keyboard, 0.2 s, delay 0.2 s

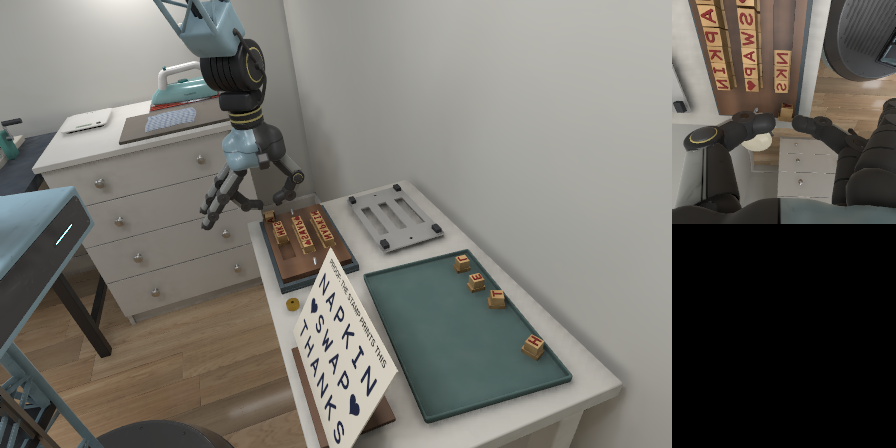R -190 432 719, 0 100 0, -95 0 -31, 20, tips 0 -23 158, 30 125 157, 0 20 160, -30 125 157. Base. Camera 502, -7 57 82, 99 12 0

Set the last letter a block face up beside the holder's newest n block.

> a6 f9 w1 e5 x1
